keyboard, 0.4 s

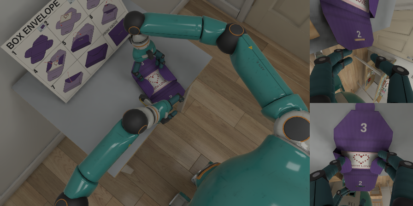R -18 913 406, 18 95 -25, 75 3 66, 72, tips 0 -45 146, 12 44 147, -12 44 146. L 75 884 261, 56 72 41, 50 -69 51, 40, tips 0 29 145, 12 -28 147, -12 -28 147. Base. Camera 1748, 0 96 29, 100 0 0

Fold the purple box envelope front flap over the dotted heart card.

R> x1 L> a20 r35 w46 q2
